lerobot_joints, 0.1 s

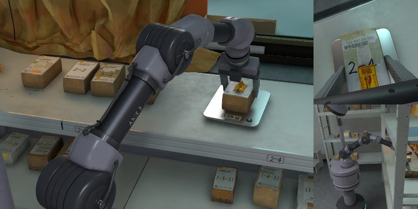R joints 21 51 58 -5 53 -33, 707 -232 61, 45 -5 -89, -13 -99 0, 83. Torso joints 28. Camera -587 -349 765, 83 25 -51, 28 -96 -2
{"j1.pos": 21.3, "j2.pos": 50.6, "j3.pos": 58.1, "j4.pos": -4.8, "j5.pos": 52.9, "j6.pos": -33.0, "grip.pos": 75, "t1.pos": 27.9}

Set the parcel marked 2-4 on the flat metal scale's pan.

{"j1.pos": 21.3, "j2.pos": 50.6, "j3.pos": 58.2, "j4.pos": -4.7, "j5.pos": 52.7, "j6.pos": -33.0, "grip.pos": 100, "t1.pos": 27.9}
